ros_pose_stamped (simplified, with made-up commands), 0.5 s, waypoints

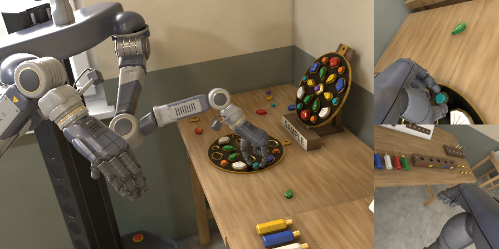R 478 -350 313, 0 0 -100, 100 0 0, 96, tips 15 -12 123, 21 106 124, 4 106 125, -13 107 122, -28 104 102. L 515 194 21, 0 0 -100, -99 -11 0, 11, tips 15 -29 124, 15 -66 125, 7 -45 63, -10 -43 56, -22 -41 51. Base. Camera 969 -790 752, -51 72 -47, 84 52 -12
right_pose: {position: {x: 0.4781, y: -0.3501, z: 0.3133}, orientation: {x: -0.707, y: -0.707, z: 0.000, w: 0.002}}
right_gripper: {position: 0.0960}
right_thumb: {thumb_x: 0.0149, thumb_y: -0.0120, thumb_z: 0.1231}
right_index: {index_x: 0.0211, index_y: 0.1056, index_z: 0.1242}
right_middle: {middle_x: 0.0039, middle_y: 0.1063, middle_z: 0.1253}
right_ring: {ring_x: -0.0125, ring_y: 0.1067, ring_z: 0.1216}
right_little: {little_x: -0.0281, little_y: 0.1044, little_z: 0.1022}
left_pose: {position: {x: 0.5148, y: 0.1936, z: 0.0209}, orientation: {x: 0.744, y: -0.668, z: 0.002, w: 0.002}}
left_gripper: {position: 0.0111}
left_thumb: {thumb_x: 0.0152, thumb_y: -0.0293, thumb_z: 0.1245}
left_index: {index_x: 0.0154, index_y: -0.0661, index_z: 0.1253}
left_middle: {middle_x: 0.0069, middle_y: -0.0447, middle_z: 0.0635}
left_ring: {ring_x: -0.0097, ring_y: -0.0426, ring_z: 0.0564}
left_little: {little_x: -0.0220, little_y: -0.0414, little_z: 0.0513}
base: {forward: 0.0000, left: 0.0000, turn_left: 0.000}

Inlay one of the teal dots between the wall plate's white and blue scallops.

right_pose: {position: {x: 0.4779, y: -0.3502, z: 0.3135}, orientation: {x: -0.707, y: -0.707, z: -0.001, w: 0.001}}
left_pose: {position: {x: 0.5162, y: 0.1931, z: 0.0344}, orientation: {x: 0.744, y: -0.668, z: 0.001, w: 0.002}}
left_gripper: {position: 0.0171}
left_thumb: {thumb_x: 0.0152, thumb_y: -0.0247, thumb_z: 0.1245}
left_index: {index_x: 0.0148, index_y: -0.0703, index_z: 0.1250}
left_middle: {middle_x: 0.0063, middle_y: -0.0442, middle_z: 0.0711}
left_ring: {ring_x: -0.0096, ring_y: -0.0408, ring_z: 0.0644}
left_little: {little_x: -0.0216, little_y: -0.0398, little_z: 0.0568}
base: {forward: 0.0001, left: -0.0001, turn_left: -0.001}
